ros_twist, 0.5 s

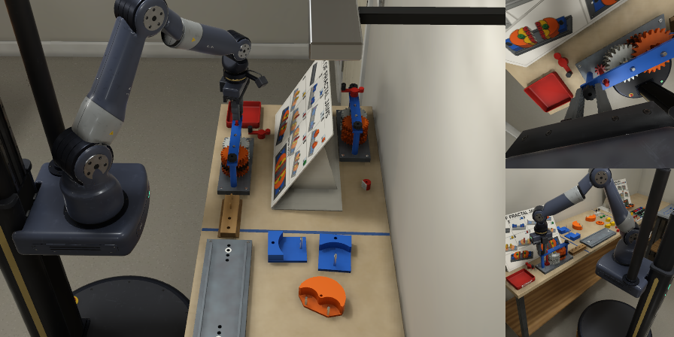R 405 348 925, 0 0 -100, -23 -97 0, 23. Base. Camera 527 -1120 2022, -4 75 -67, 100 4 -2

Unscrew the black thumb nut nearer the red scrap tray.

twist: {linear: {x: -0.001, y: 0.000, z: 0.000}, angular: {x: 0.01, y: -0.01, z: 1.36}}
gripper: {position: 0.038}
cmd_vel: {linear: {x: 0.000, y: 0.000}, angular: {z: 0.000}}
